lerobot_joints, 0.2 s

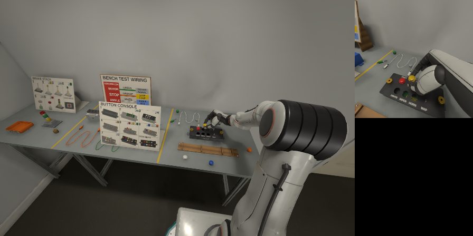R joints 12 22 112 -87 -40 118, 689 54 954, 6 53 -85, 100 3 9, 9, tips 22 46 176, 22 90 177, 9 64 89, -14 61 80, -31 60 72. Torso joints 504. Base. Head 8 41. Camera 26 168 1578, 75 11 -66, 14 -99 0
{"j1.pos": 12.1, "j2.pos": 21.7, "j3.pos": 112.0, "j4.pos": -87.1, "j5.pos": -40.4, "j6.pos": 118.4, "grip.pos": 7, "thumb_x.pos": 21.8, "thumb_y.pos": 46.4, "thumb_z.pos": 176.5, "index_x.pos": 22.1, "index_y.pos": 90.1, "index_z.pos": 177.5, "middle_x.pos": 9.5, "middle_y.pos": 63.8, "middle_z.pos": 89.2, "ring_x.pos": -14.1, "ring_y.pos": 61.1, "ring_z.pos": 79.6, "little_x.pos": -31.2, "little_y.pos": 59.5, "little_z.pos": 71.9, "t1.pos": 503.5, "forward.pos": 0.0, "left.pos": 0.0, "turn_left.pos": 0.0, "pan.pos": 8.1, "tilt.pos": 41.0}

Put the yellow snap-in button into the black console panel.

{"j1.pos": 12.8, "j2.pos": 24.5, "j3.pos": 110.2, "j4.pos": -86.5, "j5.pos": -44.3, "j6.pos": 120.3, "grip.pos": 0, "thumb_x.pos": 22.6, "thumb_y.pos": 57.4, "thumb_z.pos": 173.7, "index_x.pos": 23.6, "index_y.pos": 79.2, "index_z.pos": 174.6, "middle_x.pos": 9.4, "middle_y.pos": 63.9, "middle_z.pos": 89.3, "ring_x.pos": -14.3, "ring_y.pos": 61.4, "ring_z.pos": 79.4, "little_x.pos": -30.6, "little_y.pos": 59.5, "little_z.pos": 71.9, "t1.pos": 503.6, "forward.pos": 0.0, "left.pos": 0.0, "turn_left.pos": 0.0, "pan.pos": 7.9, "tilt.pos": 41.0}
